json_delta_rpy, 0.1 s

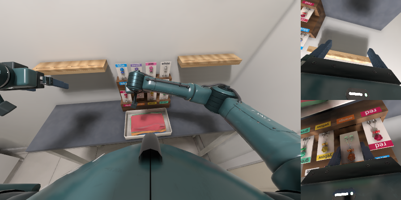R 529 66 152, 61 6 -79, -10 100 1, 55. L 394 381 299, 61 6 -79, -10 99 -1, 109. Base. Head 0 48. Camera 108 0 543, 67 0 -74, 0 -100 0

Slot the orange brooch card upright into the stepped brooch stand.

{"right": {"position": {"x": -0.2, "y": -0.2, "z": -2.5}, "grip": 0.47}}
